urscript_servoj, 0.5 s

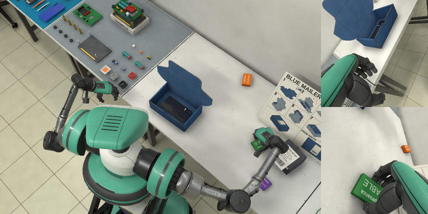R joints 20 64 -8 77 96 -69 -71, 495 -477 16, 9 -6 -99, 59 80 1, 48, tips 15 10 125, 21 73 126, 4 73 125, -13 73 122, -27 90 109. L joints -10 37 37 139 79 -98 -30, 324 298 126, 0 0 -100, -65 76 0, 50, tips 15 -14 125, 21 -79 126, 4 -79 125, -13 -80 121, -28 -82 109. Torso joints 229. Base. Camera -309 -478 1699, 40 28 -87, 47 -88 -7
servoj([0.3574, 1.1192, -0.1322, 1.3388, 1.6793, -1.1973, -1.2345]) # right
rq_move(126) # right
set_thumb([0.015, 0.010, 0.125]) # right
set_index([0.021, 0.073, 0.126]) # right
set_middle([0.004, 0.073, 0.125]) # right
set_ring([-0.013, 0.073, 0.122]) # right
set_little([-0.027, 0.090, 0.109]) # right
servoj([-0.1764, 0.6436, 0.6374, 2.4262, 1.3748, -1.7122, -0.5166]) # left
rq_move(123) # left
set_thumb([0.015, -0.014, 0.125]) # left
set_index([0.021, -0.079, 0.126]) # left
set_middle([0.004, -0.079, 0.125]) # left
set_ring([-0.013, -0.080, 0.121]) # left
set_little([-0.028, -0.082, 0.109]) # left
set_torso([0.229])
set_base([0.000, 0.000, 0.0000])

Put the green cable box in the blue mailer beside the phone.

servoj([0.3617, 1.1172, -0.1400, 1.3329, 1.6713, -1.1990, -1.2354]) # right
rq_move(173) # right
set_thumb([0.017, 0.044, 0.117]) # right
set_index([0.020, 0.052, 0.120]) # right
set_middle([0.004, 0.063, 0.123]) # right
set_ring([-0.013, 0.069, 0.121]) # right
set_little([-0.027, 0.087, 0.110]) # right
servoj([-0.1741, 0.6462, 0.6340, 2.4268, 1.3734, -1.7118, -0.5131]) # left
rq_move(125) # left
set_index([0.021, -0.078, 0.125]) # left
set_middle([0.004, -0.079, 0.124]) # left
set_little([-0.028, -0.083, 0.109]) # left
